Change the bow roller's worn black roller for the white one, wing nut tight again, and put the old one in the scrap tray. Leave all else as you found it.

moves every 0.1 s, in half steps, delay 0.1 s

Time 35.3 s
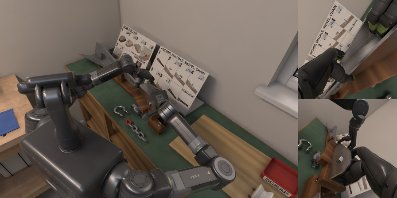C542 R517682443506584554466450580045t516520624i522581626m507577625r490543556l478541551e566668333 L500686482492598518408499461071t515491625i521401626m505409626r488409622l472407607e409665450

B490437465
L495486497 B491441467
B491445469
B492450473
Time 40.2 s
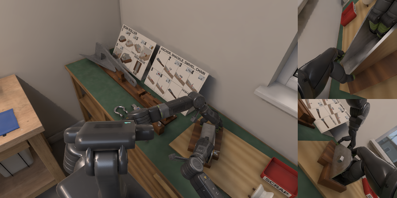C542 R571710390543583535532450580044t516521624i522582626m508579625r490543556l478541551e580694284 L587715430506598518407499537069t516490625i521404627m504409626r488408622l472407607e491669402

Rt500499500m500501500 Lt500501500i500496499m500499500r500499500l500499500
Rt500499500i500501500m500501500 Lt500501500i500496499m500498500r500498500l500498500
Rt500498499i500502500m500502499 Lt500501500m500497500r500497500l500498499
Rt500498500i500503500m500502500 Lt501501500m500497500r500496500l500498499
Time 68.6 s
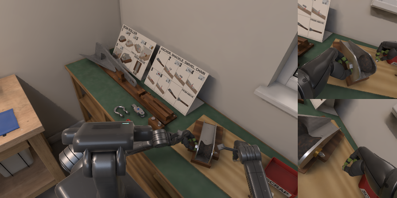C542 R608712382513599501533495594000t515539624i517553625m506545563r490542556l478542551e593677281 L560709395571565472463500407008t515469624i515437626m507455563r490457556l478458551e445713382

R505508495500488465500
R505508495500486465500
R505508495499486463500
R505510497499488463500
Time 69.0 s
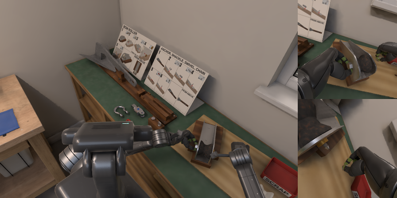C542 R610714382538593503522488597000t516539624i517553625m506545563r490542556l478542551e593678279 L560709395571565472463500407008t515469624i515437626m507455563r490457556l478458551e445713382

R503510497500488465500
R505512497501490471500
R505514497499492477500t503510497r500501500
R507520498499496485500e499504496
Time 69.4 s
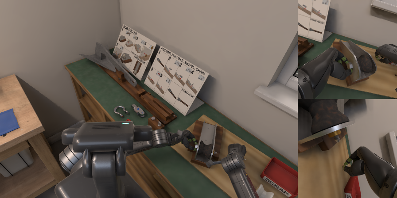C542 R612717382556583506512485598000t516539624i517553625m506545563r490542556l478542551e592680277 L560709395571565472463500407008t515469624i515437626m507455563r490457556l478458551e445713382

R507526498
R505526497
R499526498
R499516498
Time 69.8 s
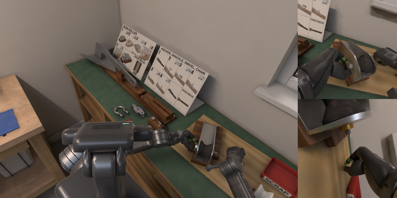C542 R613722382558581506511485598000t517539624i517553625m506545563r490543556l478542551e591682277 L560709395571565472463500407008t515469624i515437626m507455563r490457556l478458551e445713382

hold
hold
hold
Rt501505498i501495498
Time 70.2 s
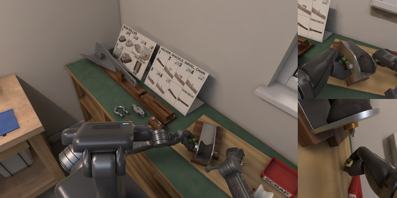C542 R612723382558581506511485598000t517539624i517553625m506545563r490543556l478542551e591682277 L560709395571565472463500407008t515469624i515437626m507455563r490457556l478458551e445713382

Rt501500500i500499500
Rt500499500i500501500
Rt500498500i500501500
Rt500498500i500502500
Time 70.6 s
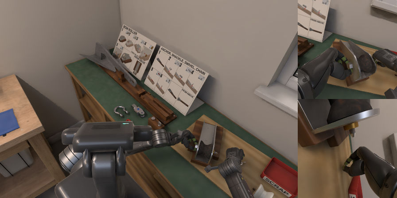C542 R612723382558581506511485598000t516537624i517554626m506545563r490543556l478542551e591683277 L560709395571565472463500407008t515469624i515437626m507455563r490457556l478458551e445713382

R500498498t500497500i499503500
Rt500492500i499510499m500499504r500500503l501498502
Rt499489500i498512500r500499504l500499502
Rt499492500m500499508r500497505l500499504
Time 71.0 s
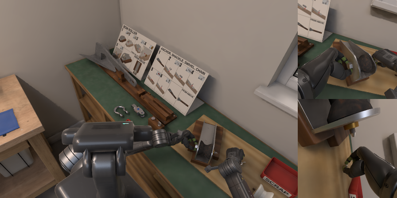C542 R613723382558581506511485598009t516530624i516563625m506544566r490542558l478541552e591683277 L560709395571565472463500407008t515469624i515437626m507455563r490457556l478458551e445713382

Rr500498505l500499503
Ri500502500r500500504l501498505
Rm500500502r500501503l501499504
Rm500500502r500500502l501499503
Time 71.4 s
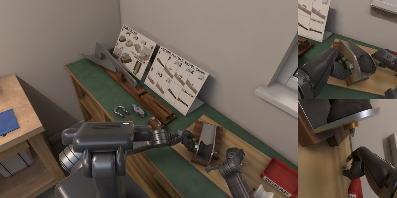C542 R613723382558581506511485598015t515526624i515568626m506543571r490541564l478539558e591683277 L560709395571565472463500407008t515469624i515437626m507455563r490457556l478458551e445713382

Rm500500502r500500502
R499486498m500500502l500500501
R499464498r500500501
R496448499501500504500t500499500m500501501
R490448500502500511500
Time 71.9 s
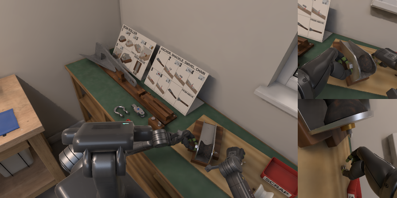C542 R612719382558581506511485598015t515526624i515568626m507543574r490541566l478539559e592680277 L560709395571565472463500407008t515469624i515437626m507455563r490457556l478458551e445713382

R486458499504502519500i500501500 L499496498
R486470499503504530500 L494496501
R486478499504504536500t500499500 L487496501t502475491i504525490e485494511
R484482500505504538500 L485496504t501483495i503517495m500499499
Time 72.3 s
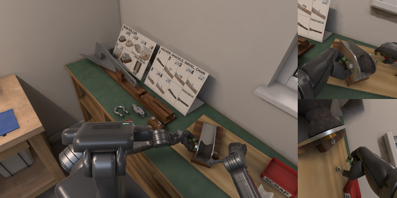C542 R609712382544589507515485598017t515525624i515569626m507544574r490541566l478539559e593677277 L560709396571564471463500407008t515469624i515437626m507455563r490457556l478458551e444712383

R482484500505504538500t500498500i500501500 L487496503t501487496i502513496
R479482501507504539500t500499500 Lt501486496i503515496
R480482499507504539500t500499500i500502500 Lt501487496i502514496
R480484499505504538500t500499500 L496498499
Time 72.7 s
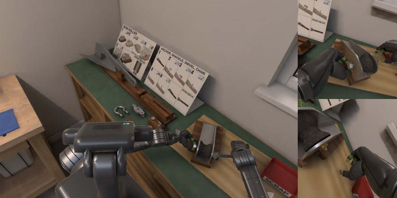C542 R605709382519598510522485596019t515523624i515570626m507544574r490541566l478539559e594677276 L558709396571564471463500407010t515470624i515436626m507454562r490457556l478458551e442712383

R480486499505504538500 L500498498
R479488501505504538500t500499500e502498499 L505496497
R480488499505504538500t500498500i499501500 L510496494
R482486500505504538500 L512496493t501486496i503515495
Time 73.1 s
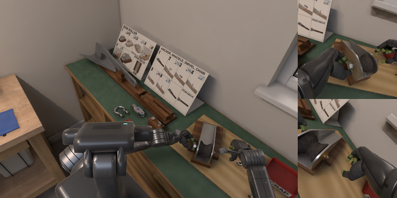C542 R600707383492599514528489595020t515522624i515571626m507544574r490541566l478539559e594677276 L559709396571565471463500407010t515470624i515436626m507454562r490457556l478458551e444712383

R482486500505506538500i500502500 L512496493
R480488499505504538500i500501500
R480488499505504538500t500499500i500501500 L503498497t501484495i502516495m500501501
R480488499505504538500 Lt502481494i503519494
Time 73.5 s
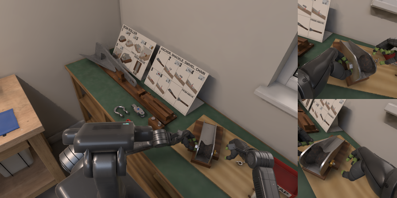C542 R595704383466592518534494594023t515521624i515573626m507544574r490541566l478539559e593679275 L560709395571565472463500407010t515470624i516436626m507454562r490457556l478458551e445713383

R480490499506504536500t500498500i500501500 L501498496t502478492i504522492
R482492500506504534500 Lt503475491i505525490
R488494499504504526500 Lt503472489i504528488
L503494495t502470487i503530486
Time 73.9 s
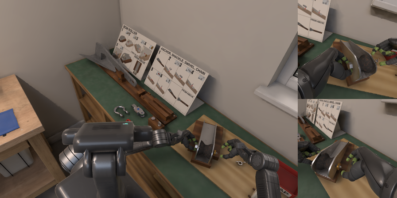C542 R590703384445580523537499593025t515519624i515574626m507544574r490541566l478539559e592682275 L560710396571565472464499407009t517470624i520437626m507455563r490457556l478458551e445713383

R499494496501500502500 Lt501469487
Li501529487
Lt505469487
R498500500
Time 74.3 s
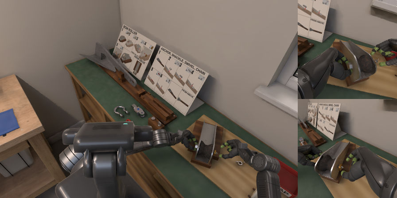C542 R590702383443579523538500593025t515519624i515574626m507544574r490541566l478539559e592682275 L561709395571565472463500407008t514470624i515437625m507455563r490457556l478458551e445713383

R489510503
R478518507
R475522508 Lt505470488
R478520507
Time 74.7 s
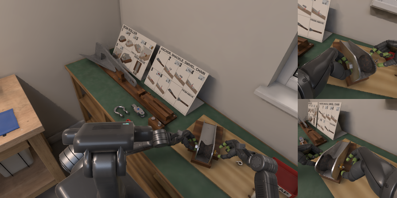C542 R587705384443579523538500593025t515519624i515574626m507544574r490541566l478539559e590684275 L560709395571564472463500407008t514469624i515437625m507455563r490457556l478458551e445713383

R483520504
R487518503 Lt505471488i505528488
hold
hold
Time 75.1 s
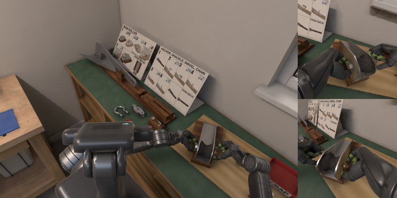C542 R584709386443579523537500593025t515519624i515574626m507544574r490541566l478539559e589686276 L560709395571565472463500407008t515470624i516437625m507455563r490457556l478458551e445713383

hold
Rt500505500i500494500
hold
Ri500494500
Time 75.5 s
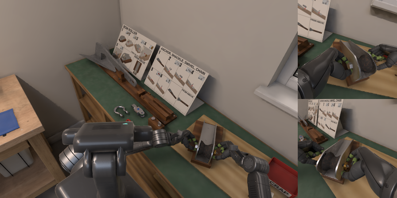C542 R584709386443579523538500593021t515521624i515571626m507544574r490541566l478539559e589686276 L560709396571565472463500407008t515469624i516437625m507455563r490457556l478458551e445713383

Rt500504500i500494499
Ri500494499
Rt500504500i500495500
R499500498t500501500i500501500
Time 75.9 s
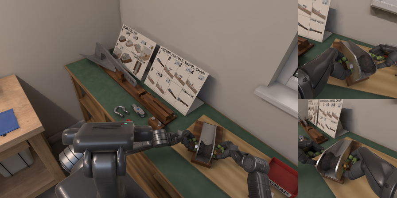C542 R584709386443579523538500593014t515525624i515565625m507544574r490541566l478539559e589686276 L560709396571565472463500407008t515469624i516437625m507455563r490457556l478458551e445713383

Rt500503499i500497499
Rt501507498i501492497m500500497r500500498l501500498
Rt501510498i502489497r500500497
Rm500500497l501501497
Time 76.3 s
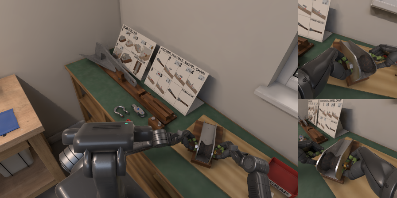C542 R584709386443579523538500593013t515527624i515564625m507544573r490541565l479539558e589686276 L560709396571565472463500407008t515469624i516437625m507455563r490457556l478458551e445713383

Rt501510498m500500497r500500497
Rm500500497r500500497l501500498
Rm500500497l500500498
Ri501490497m500500497r500500497l500500498
hold
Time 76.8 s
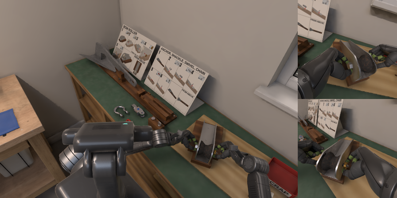C542 R584709386443579523538500593012t515527624i516564625m507544567r490541560l479540554e589686276 L560709396571565472463500407008t515469624i516437625m507455563r490457556l478458551e445713383

R500496498m500500497r500501497l500501498
hold
Rm500500497r500501498l500501498
hold
hold
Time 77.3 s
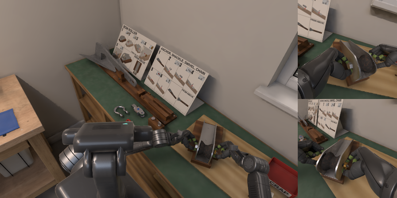C542 R584709386443579523538500593012t515527624i516564625m507544563r490542557l478541552e589686276 L560709396571565472463500407008t515469624i516437625m507455563r490457556l478458551e445713383

R510498492m500501499r499501499l500501499
R522498487
R533500481
R535504474
R525518457
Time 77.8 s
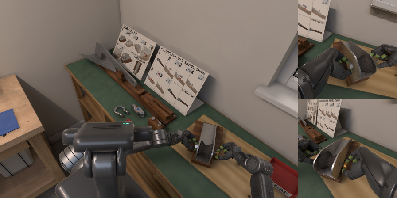C542 R589709383443579523538500593013t515527624i516564625m507545563r489542556l478542551e590685274 L560709396571565472463500407008t515469624i516437625m507455563r490457556l478458551e445713383

R513534439
R502544435 Lt505470488
R498542442
R495534462
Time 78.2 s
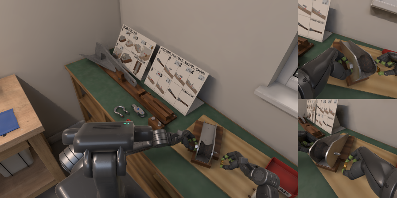C542 R591717372443579523538500593013t515527624i516564625m507545563r489542556l478542551e589689262 L560709395571565472463500407008t515469624i516437625m507455563r490457556l478458551e445713383

R497528479
R498526491e498502493
R499524496
hold
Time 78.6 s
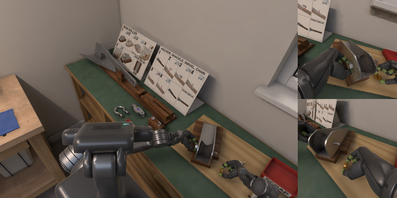C542 R591723368443579523537500593013t515527624i516564625m507545563r489542556l478542551e588690259 L560709395571565472463500407008t516469624i516437625m507455563r490457556l478458551e445712383

R500504498
hold
hold
hold
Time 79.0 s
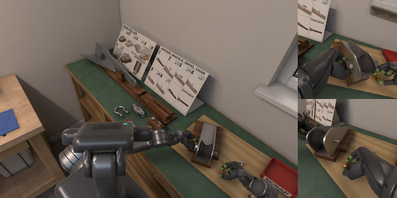C542 R591724368443579523538500593013t515527624i516564625m507545563r489542556l478542551e588691259 L560709395571565472463500407008t516469624i516437625m507455563r490457556l478458551e445712383

Rt500505499i500495499
Rt501500500i500499500
Rt500499500i500501500
Rt500498500i500501500
